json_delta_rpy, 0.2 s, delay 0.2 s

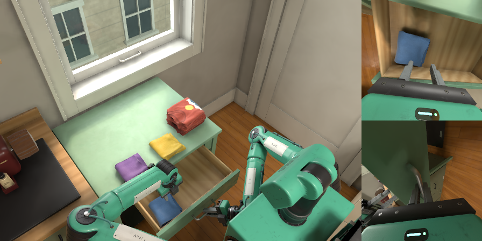R 345 9 672, 74 43 -52, -57 -1 -82, 10. L 477 110 767, 0 -10 -100, 0 -100 10, 46. Base. Camera -13 468 1912, 52 -43 -74, -64 -77 1

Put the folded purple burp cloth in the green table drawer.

{"right": {"grip": 0.00}, "left": {"position": {"x": 14.4, "y": 0.5, "z": 16.6}, "rotation": {"roll": 0.6, "pitch": -0.1, "yaw": 0.0}}}
